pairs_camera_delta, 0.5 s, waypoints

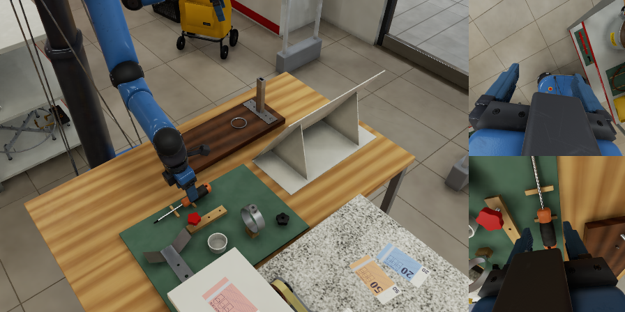R -141 101 1293, 13 62 78, -61 -57 56, 56. L -54 -606 1823, 26 64 72, 2 74 -67, 94. Base. Camera 1073, -1 -69 -72

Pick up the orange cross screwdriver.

R: position x=+1 y=+31 z=+28 rotation rx=+0.1 ry=+0.6 rz=+0.6 | L: position x=+0 y=+0 z=+0 | base forward=+0 left=+0 turn_left=+0.0
